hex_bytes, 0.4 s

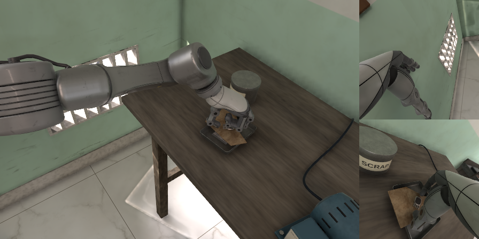R 144 575 535, 0 100 0, 99 0 -13, 25, tips 15 22 122, 17 80 124, 7 47 78, -11 43 70. L -693 521 688, 0 100 0, -16 0 -99, 104, tips 9 10 133, 25 -112 135, 6 -113 135, -11 -113 131. Camera 600, 2 72 70, 100 -2 0

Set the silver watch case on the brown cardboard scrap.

7EE7F0720800800800C26800800800800800800800800800800803811800800800800800800000800800800800800800800800800800800800
